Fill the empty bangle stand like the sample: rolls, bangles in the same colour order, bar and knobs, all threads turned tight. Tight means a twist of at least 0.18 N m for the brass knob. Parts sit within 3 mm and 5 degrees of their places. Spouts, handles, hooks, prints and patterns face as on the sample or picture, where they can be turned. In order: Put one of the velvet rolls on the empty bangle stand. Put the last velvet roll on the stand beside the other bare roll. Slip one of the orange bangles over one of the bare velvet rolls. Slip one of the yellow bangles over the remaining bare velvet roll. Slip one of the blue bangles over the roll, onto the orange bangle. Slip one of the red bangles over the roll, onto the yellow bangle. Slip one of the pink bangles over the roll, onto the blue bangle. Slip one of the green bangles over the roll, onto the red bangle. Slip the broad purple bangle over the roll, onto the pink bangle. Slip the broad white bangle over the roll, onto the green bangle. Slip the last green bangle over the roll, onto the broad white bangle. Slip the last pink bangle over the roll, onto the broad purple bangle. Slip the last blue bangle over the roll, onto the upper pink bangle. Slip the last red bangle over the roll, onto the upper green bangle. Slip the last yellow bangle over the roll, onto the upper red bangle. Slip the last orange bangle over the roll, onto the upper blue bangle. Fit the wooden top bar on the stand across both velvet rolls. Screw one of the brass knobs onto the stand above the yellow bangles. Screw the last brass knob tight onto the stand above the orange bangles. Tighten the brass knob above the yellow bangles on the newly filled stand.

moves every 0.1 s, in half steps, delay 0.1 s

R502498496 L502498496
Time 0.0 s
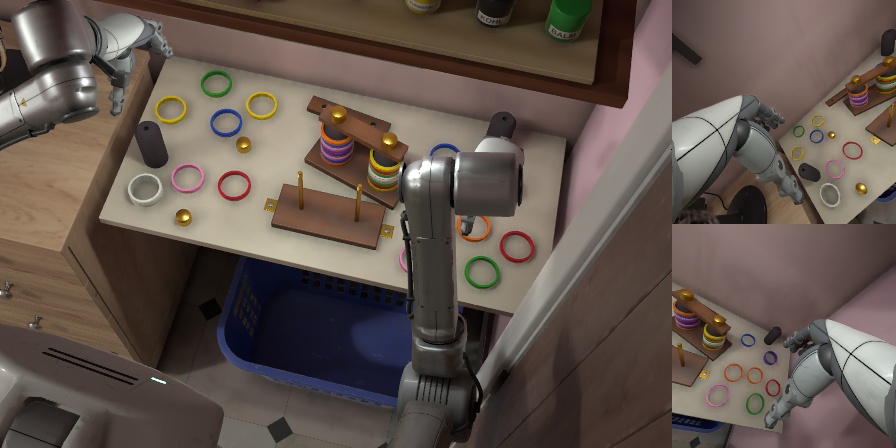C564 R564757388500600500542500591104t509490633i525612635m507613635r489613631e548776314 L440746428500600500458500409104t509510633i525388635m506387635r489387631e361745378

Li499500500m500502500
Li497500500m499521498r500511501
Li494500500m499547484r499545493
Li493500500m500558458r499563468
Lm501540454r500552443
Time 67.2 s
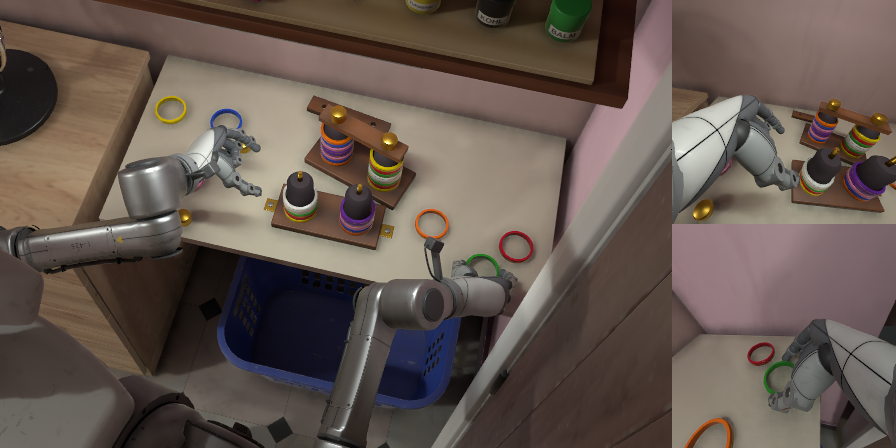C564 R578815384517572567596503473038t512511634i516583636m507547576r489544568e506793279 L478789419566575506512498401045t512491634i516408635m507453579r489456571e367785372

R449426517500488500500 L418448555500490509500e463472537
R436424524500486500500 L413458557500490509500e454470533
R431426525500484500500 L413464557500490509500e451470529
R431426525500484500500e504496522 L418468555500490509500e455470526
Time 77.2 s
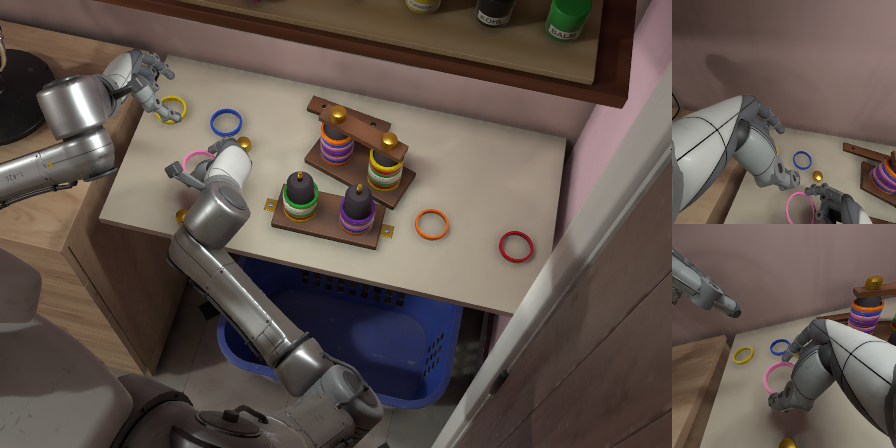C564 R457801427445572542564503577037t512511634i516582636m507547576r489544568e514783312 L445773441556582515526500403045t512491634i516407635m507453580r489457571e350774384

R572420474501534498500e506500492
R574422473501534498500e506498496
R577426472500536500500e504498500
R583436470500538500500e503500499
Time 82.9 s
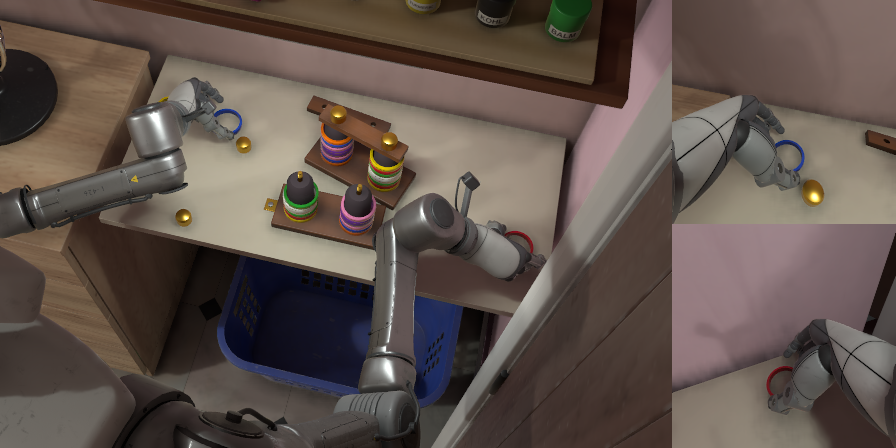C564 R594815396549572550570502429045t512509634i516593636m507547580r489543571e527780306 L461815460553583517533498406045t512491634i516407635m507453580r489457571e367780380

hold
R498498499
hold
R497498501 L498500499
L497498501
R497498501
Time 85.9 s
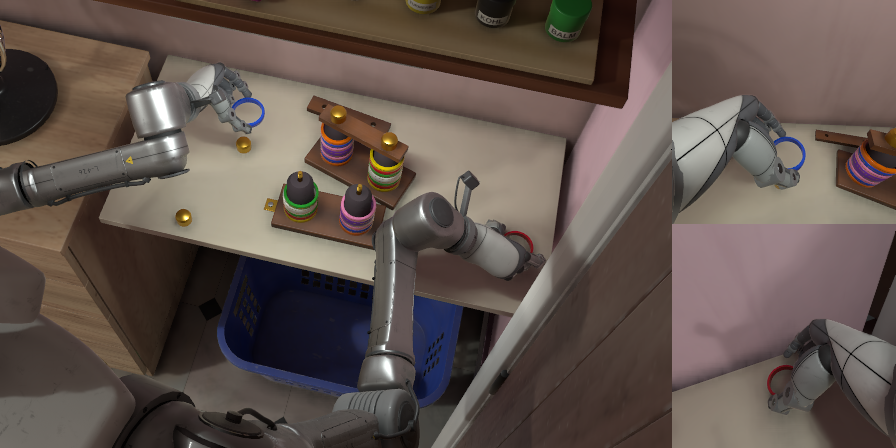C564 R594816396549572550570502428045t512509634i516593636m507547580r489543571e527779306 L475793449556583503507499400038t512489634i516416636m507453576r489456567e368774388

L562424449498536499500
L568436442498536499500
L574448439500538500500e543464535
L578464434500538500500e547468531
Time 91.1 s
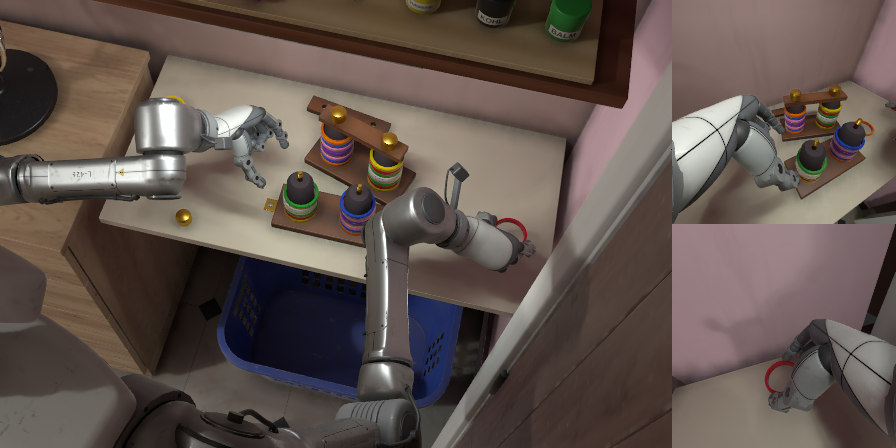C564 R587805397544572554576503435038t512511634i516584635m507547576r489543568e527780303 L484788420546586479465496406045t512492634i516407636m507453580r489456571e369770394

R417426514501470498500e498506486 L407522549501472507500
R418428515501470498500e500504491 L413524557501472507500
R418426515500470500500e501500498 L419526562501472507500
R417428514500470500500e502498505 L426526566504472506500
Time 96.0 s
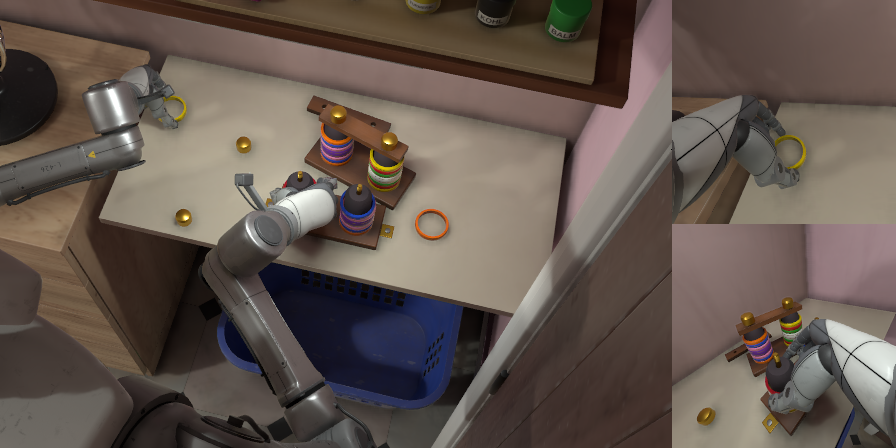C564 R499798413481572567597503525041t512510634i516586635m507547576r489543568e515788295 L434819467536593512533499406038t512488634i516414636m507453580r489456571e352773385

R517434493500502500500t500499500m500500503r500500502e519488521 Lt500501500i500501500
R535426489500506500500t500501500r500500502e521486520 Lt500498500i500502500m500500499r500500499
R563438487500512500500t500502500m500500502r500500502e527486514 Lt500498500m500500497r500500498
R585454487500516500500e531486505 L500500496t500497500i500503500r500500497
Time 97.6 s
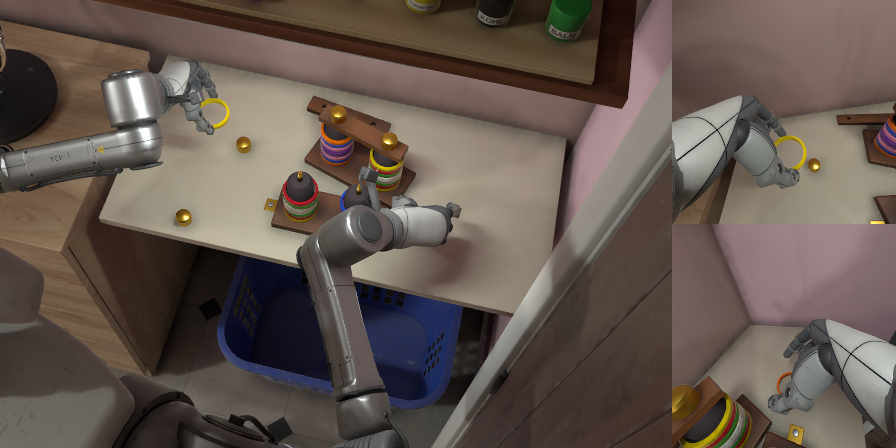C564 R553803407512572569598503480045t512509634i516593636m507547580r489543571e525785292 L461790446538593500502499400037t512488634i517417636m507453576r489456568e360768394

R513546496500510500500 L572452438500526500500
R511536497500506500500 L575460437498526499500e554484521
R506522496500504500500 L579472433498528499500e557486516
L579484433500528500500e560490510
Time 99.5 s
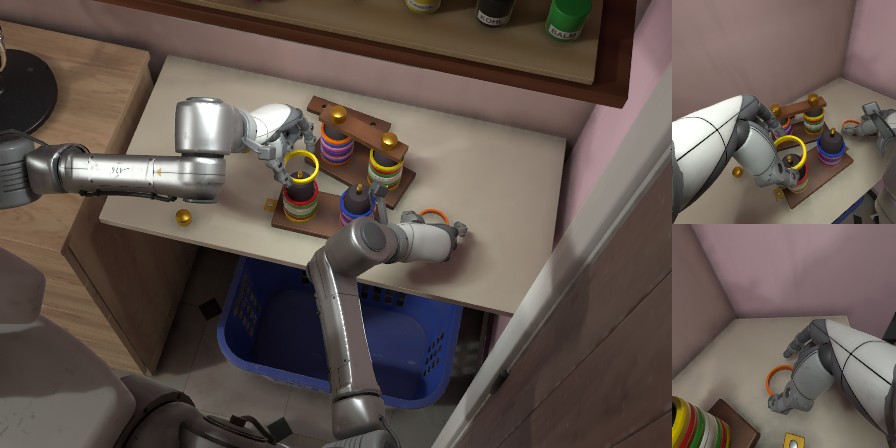C564 R558815406517572567596503473045t512509634i516593636m507547580r489543571e522786292 L499780414534593484458499409037t512488634i517417636m507453576r489456568e387765398

hold
L497514496
L497530496
L496544498e489512490
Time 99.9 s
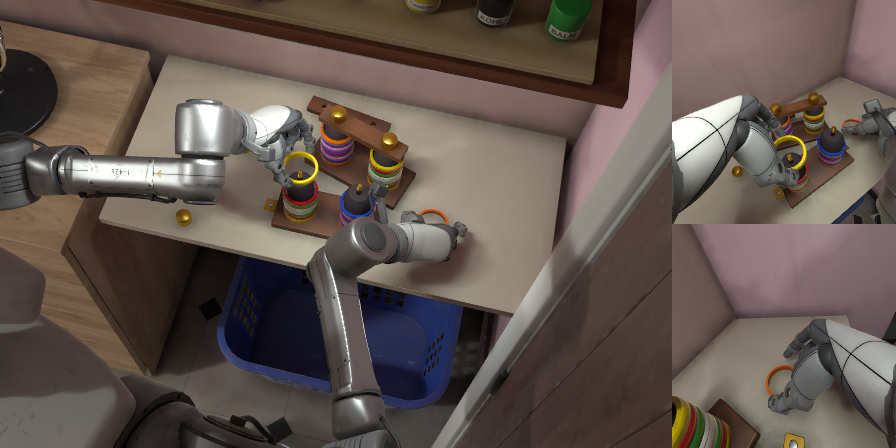C564 R558815406517572567596503473045t512509634i516593636m507547580r489543571e522786292 L498783414533593484458499409037t512488634i517417636m507453576r489456568e387765398

L498550499e488512489
L498550499
L498542499
L496532498
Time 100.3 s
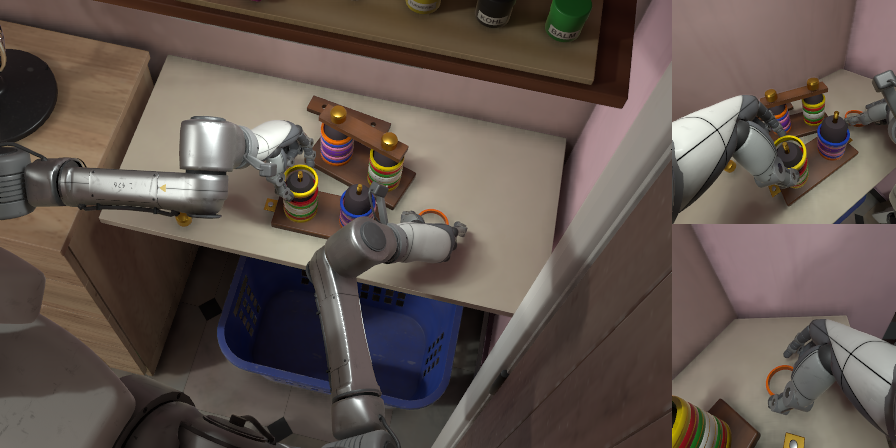C564 R558815406517572567596503473045t512509634i516593636m507547580r489543571e522786292 L498793414533593483457499409037t512488634i517417636m507453576r489456568e384769395

L497520496
hold
L498500499
hold
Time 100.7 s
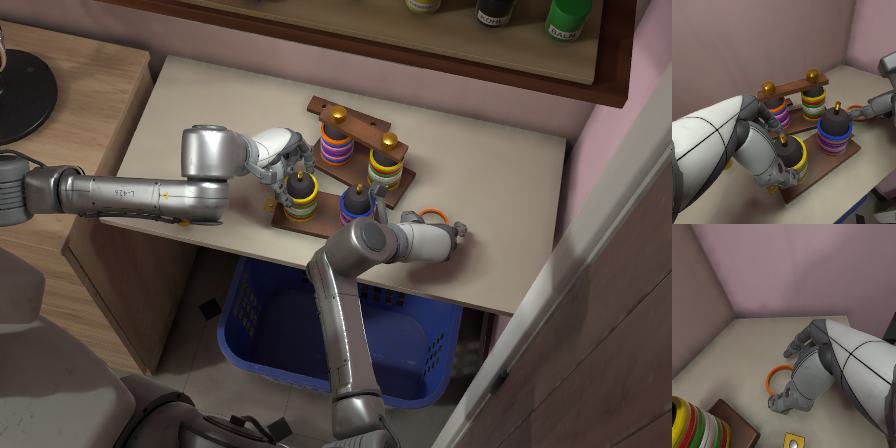C564 R558815406517572567596503473045t512509634i516593636m507547580r489543571e522786292 L498797414534593484457499409037t512488634i517417636m507453576r489456568e384770393

hold
R498506499t500502500i500498500 Lt501498500i500501500
R499514497t501503500i500496500 Lt500501500i500501500
R499518497 Li500499500
R499516497t500503500i500496500 Lt500501500
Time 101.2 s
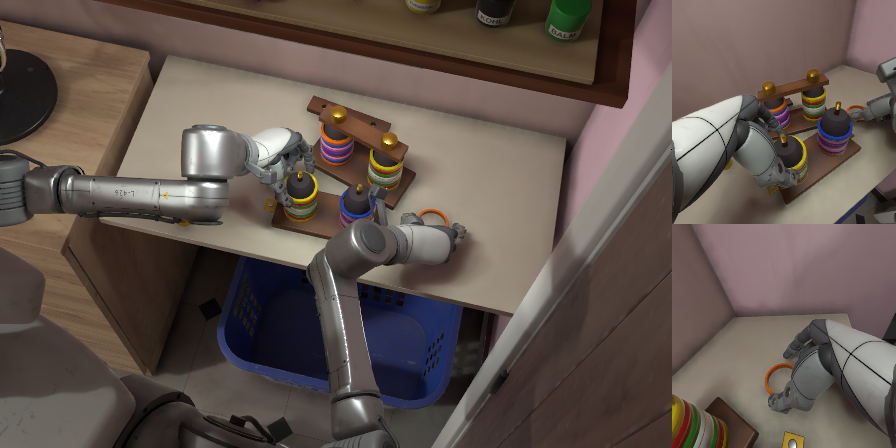C564 R558818406517572567596503473041t512511634i516590636m507547580r489543571e522786292 L498797414534593484458499409038t512489634i517416636m507453576r489456568e384771393

R498508499t500498500i500496500 L498490499t500501500i500498500
Ri500496500 L496484500t500502500
Ri500495500 L483480507t499505500i500494500m500500501r500500501
Ri500495500 L469480518i500492500m500500502r500500502
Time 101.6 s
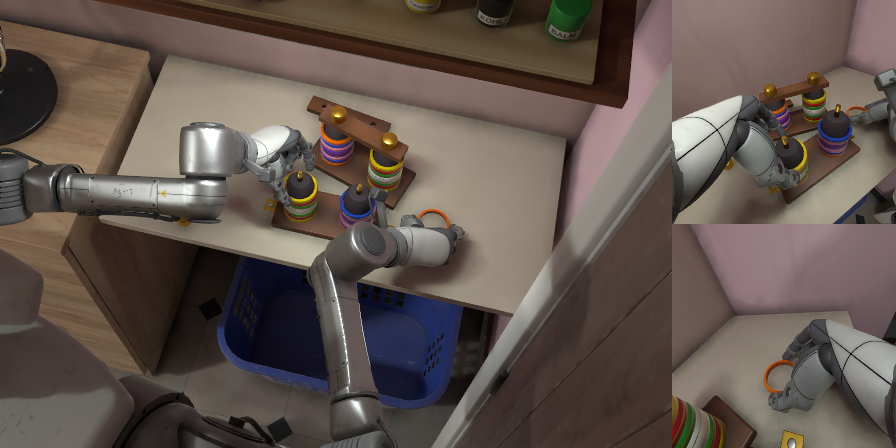C564 R558819406517572568596503473039t512511634i516586636m507547580r489543571e521786292 L498795414534593484458499409041t512491634i517414636m507453576r489456568e384770393

R498504499i500495499 L462482539t500502500m500500503r500500503
Rt500501500i500498499 L466488561t500499500
Rt500502500i500498499m500500498r500500498 L492504577499498502500t500498500m500500502e497472528
R498500499i500498500m500500497r500500497 L522520585501494503500t500498500r500500501e528474525
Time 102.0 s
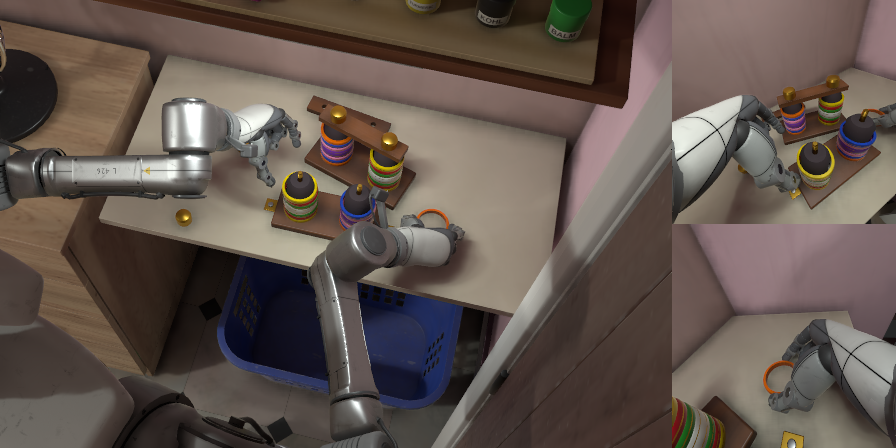C564 R558819406517572568596504473038t512511634i516584635m507547580r489543571e521786292 L491792424534593484458499409047t511493634i517407636m507453579r489456571e377767396

R498482499i500497500m500500497 L536528588502494501500e546476519
R496458498m500500498 L539530587502494501500e554478514
R489432499501496498500 L537528586e559476512
R479420496501494498500 L535528585504496500500e564474510
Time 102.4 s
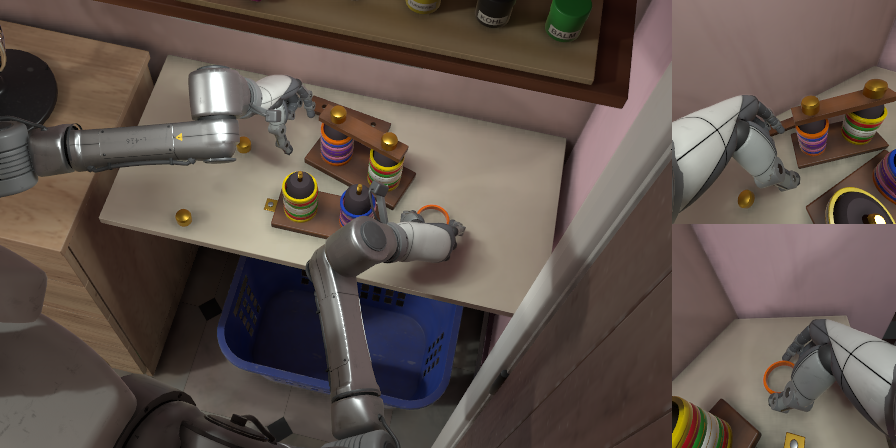C564 R557813406517572567596503473038t512511634i516583635m507547577r489543568e522786292 L499799444532593484461498408046t512492634i517407636m507453580r489456571e385762401

R470408498500490500500e518490509 L532530582504494500500e568472508
R462402501500488500500e517488515 L530532574503494499500
R460398500500488500500e514488521 L523536557503494499500
R457398501500486500500e513488527 L514540539
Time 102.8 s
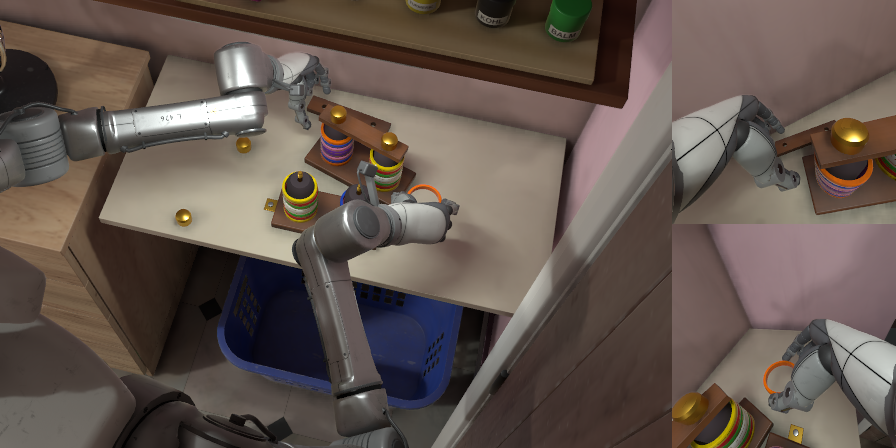C564 R550794406512572569598503480038t512511634i516583635m507547576r489543568e525784293 L505806461533594486464499407045t512492634i517407636m507453580r489456571e398756403

R444408500500484500500e507490530 L506540523504496502500
R430426500498484499500e497494532 L502534514
R417464500500484500500e483502520 L500518504
R411498502500484500500t500503500m500500499r500501499e474512507 L498506499
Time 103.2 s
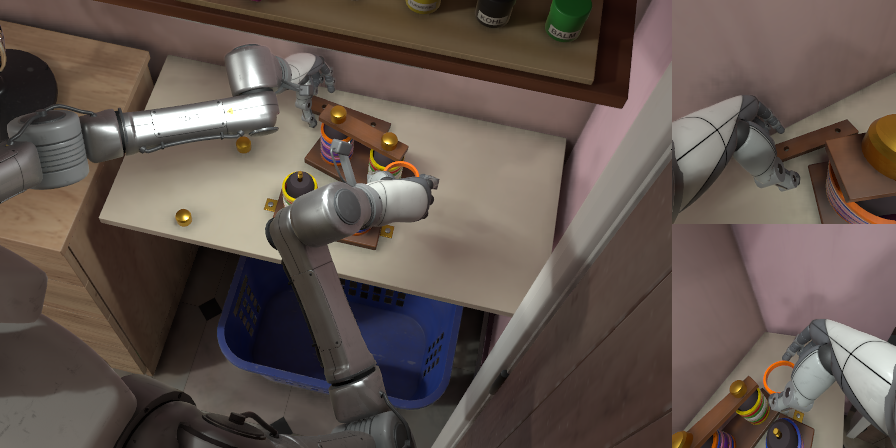C564 R538777406504572569600503491038t512511634i516583635m507547576r489543568e526783298 L507814466532594488466499406045t512492634i517407636m507453580r489456571e406755401

R428516501500488500500e475512501
R451520500500492500500
R476514499
R492504498
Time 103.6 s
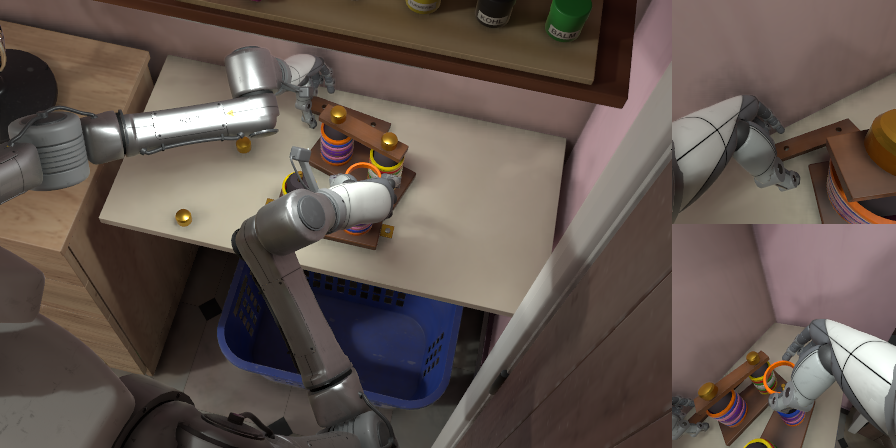C564 R524780407499572569600503499038t512511634i516583635m507547576r489544567e521785298 L507814466532594488466500406045t512492634i517407636m507453580r489456571e407755401

hold
hold
hold
R498514499
R498530499
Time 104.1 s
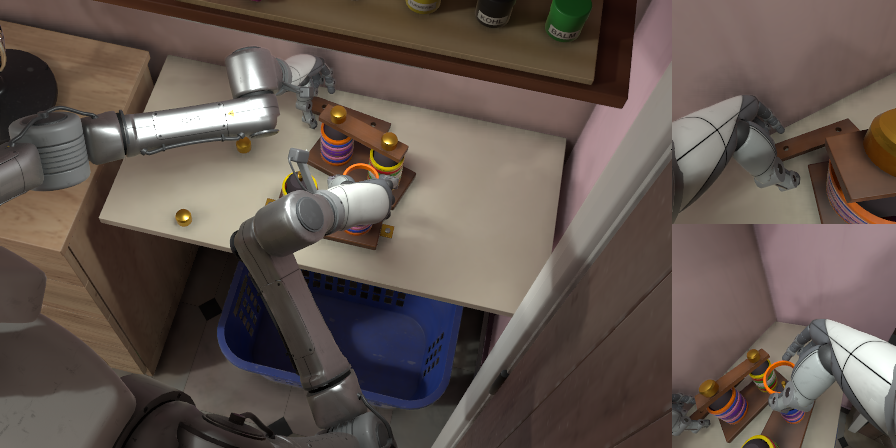C564 R524780407499572569600503499038t512511634i516583635m507547575r489544567e520785298 L507814466532594488466500406045t512492634i517407636m507453580r489456571e407755401

R498544499t499503500
R499552497t499503500e499506479
R497550496t499503500e500504482
R499542497t499503500e498504486
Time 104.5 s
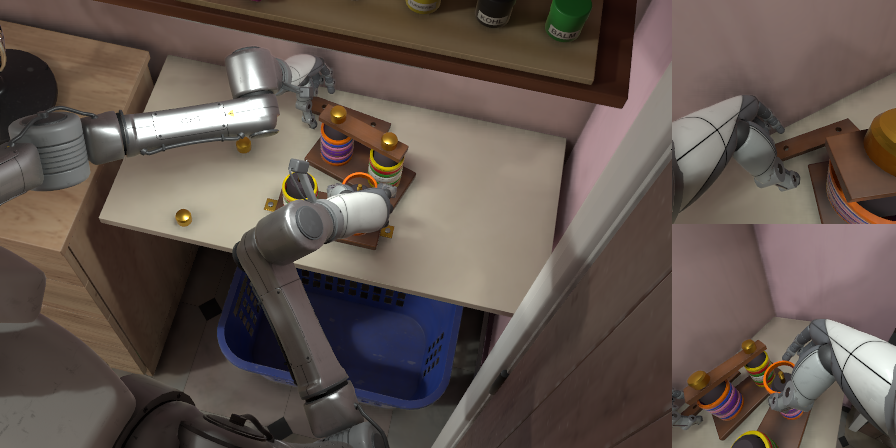C564 R524789407499572569600503499038t512511634i516583635m507547575r489544567e519787294 L507814466532594488466500406045t512492634i517407636m507453580r489456571e407755401

R498530499t499503500e496502491
R498518499t499503500e497502496
R497508496t499503500
R497502496t499503500
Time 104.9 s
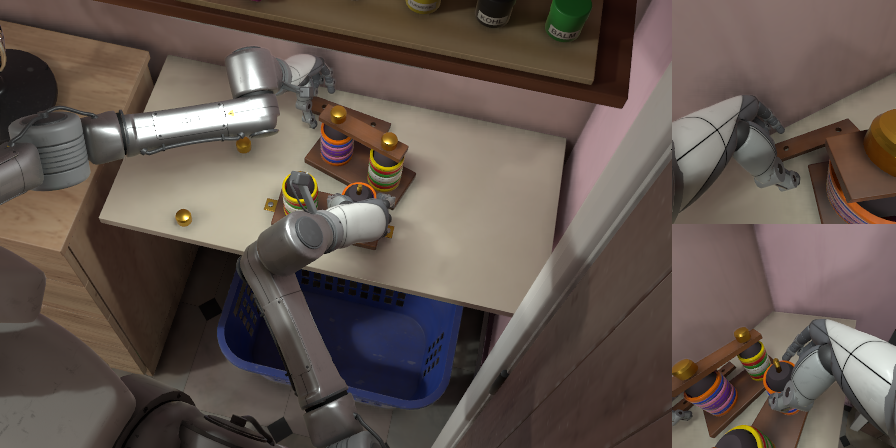C564 R524797407499572569600503499038t512511634i516583635m507547575r489544567e519788291 L507814466532594488466500406045t512492634i517407636m507453580r489456571e407755401

Rt499502500
Rt499502500
R498498499t499502500 L498500499t500499500i499501500
Rt500501500i500499500 L498508499t501496500i500504500
Rt500499500i500501500 L498518499
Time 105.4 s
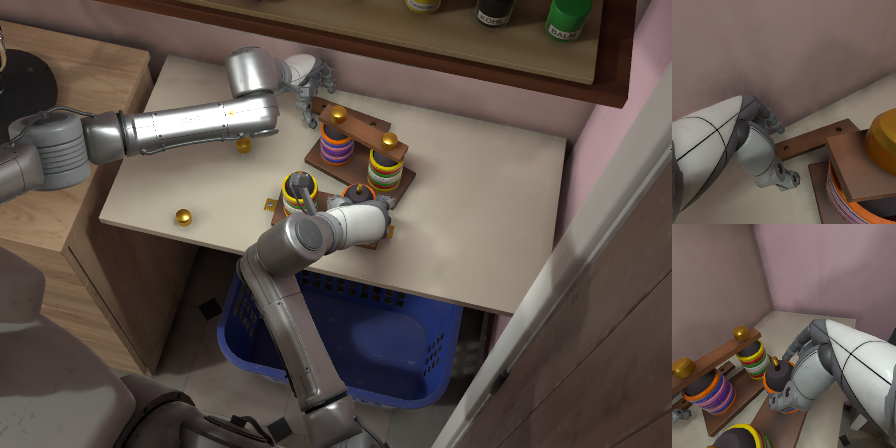C564 R524797406499572569600503499038t512511634i516583635m507547575r489544567e518788291 L507814466532594488466500406045t512492634i516407636m507453580r489456571e407755401

L499522497i500504500
Rt500499500i500501500 L499520497t501497500i500504500
R498490499t500499500i500501500 L496510498i500504500
R498482495t499497500i500503500 Lt501497500i500505500
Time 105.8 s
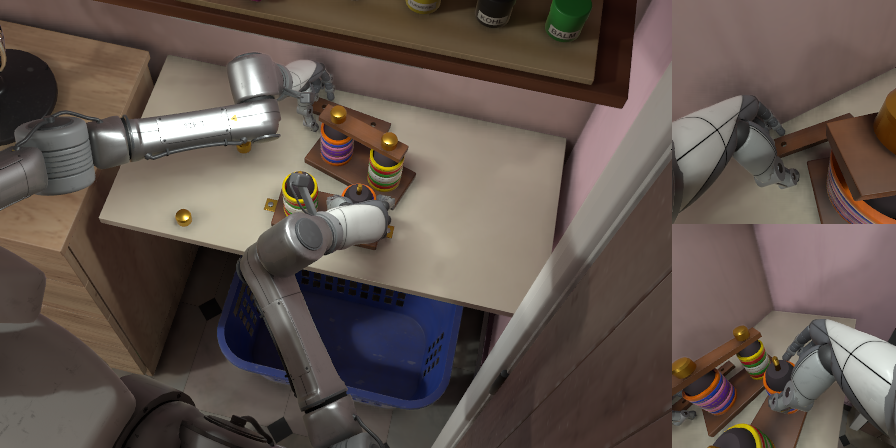C564 R524797406499572569600503499039t512510634i516584635m507547575r489544567e518788291 L508819466532594488466500406039t512488634i516412636m507453580r489456571e409756399

R499480479i500505500m500500501r500500501 L497504501t501497501i500505500
R499478462t500499500i500506500m500500503r500499502e510500476 Li500505500
R491466446498496499500m500500504r500499503e515498467 L497504501t501497500i500506500
R484454438496490495500t500502500e519496467 L497504501i500506500
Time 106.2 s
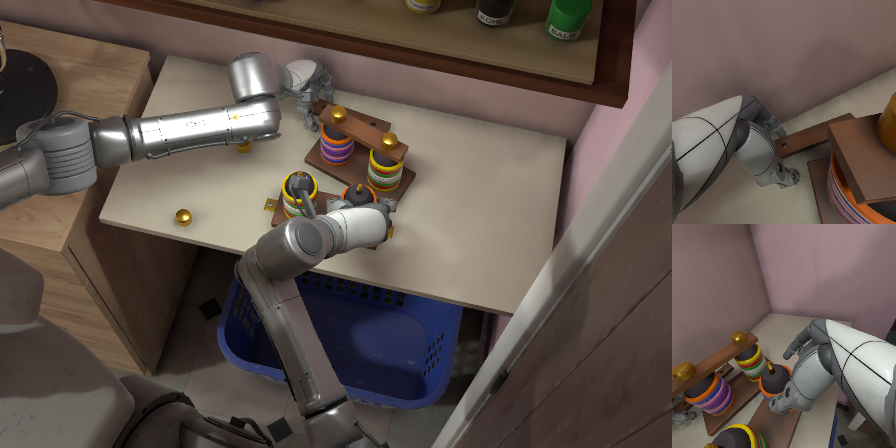C564 R524793402499572569600503499044t512508634i516589635m507547577r489544568e519788288 L508819467532594488466499406036t512488634i516418636m507453580r489456571e410755399

R472444445489480495500i500501500r500500502e525492481 L498504504i500506500
R461440458486472493500m500500501e531486500 Lt501495500i500506500
R454444467484468492500e530484511 L498504504t501495500i500506499
R452454467482468491500e527484514 Lt501494500i500507499
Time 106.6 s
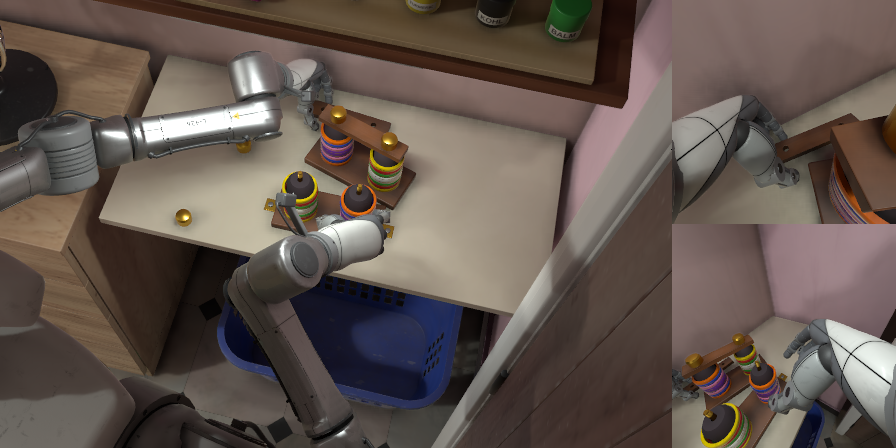C564 R519783390493576564599500512044t512509634i516592635m507547580r489543571e524786283 L508819467532594488466499406033t512488634i517425636m507453580r489456571e411755399

R450472466482468491500e523486507 L497504501i500506500
R448490465482468491500e521490497 L497504501
R446512461484468492500e516494486 L499504502t501493500i500504500
R444530460484468492500 L498504504i500506500
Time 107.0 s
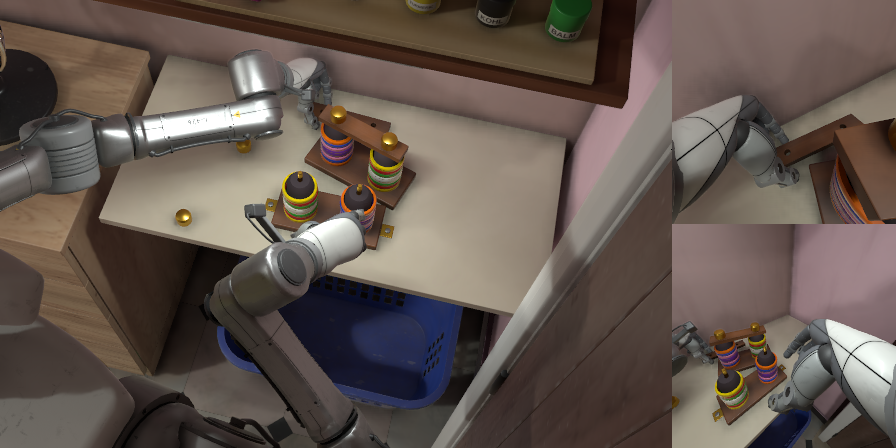C564 R508777382485584552594496535044t512509634i516592635m507547580r489543571e529784284 L508819468532594488466499406029t512488634i517432636m507453580r489456571e412754399

R442540459482466491500
R442542459482466491500 Lt501492500i500506500
R442544459484468492500e512494477 Li501506500
R442544459483468494500 Lt501492500i501506500
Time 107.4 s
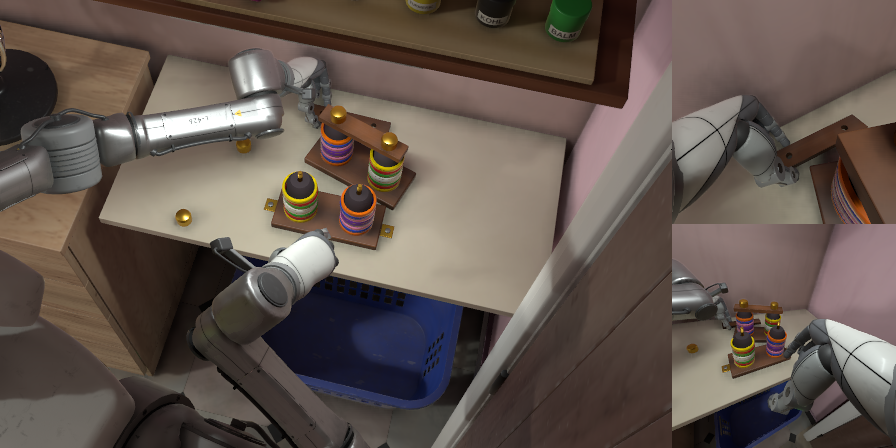C564 R496785373481591537582495557044t512509634i516592635m507547580r489543571e530783278 L508819468532594487466499406025t512487634i517438636m507453580r489456571e412754399

R443542462483470494500 Lt501490500i501507498
R448538465485472495500 L498500499t502476496i503519491m500500497r500500498
R458530472489476495500 L496484498t504462491i506530483r500500497
R472520481491484495500 L496460498t504458488i507533481m500500496r500500497
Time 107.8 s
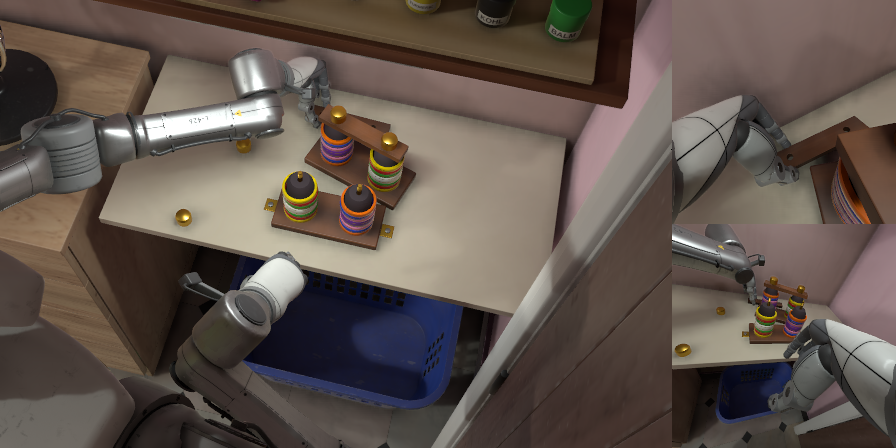C564 R484794364479595522568498573044t512509634i516592635m507547580r489543571e531783275 L508819468532594488466499406022t513486634i518442636m507453579r489456571e412754399

R483510489495492497500 L496436494t503467492i505527486m500500497r500500497
Re507494504 L496422491501498498500t502476496i504519492m500500497r500500497
R497498496 L495410488501496498500t502479497i503517493m500500497r500500497
L496402487500496500500t502475495i504521490m500500497r500500497
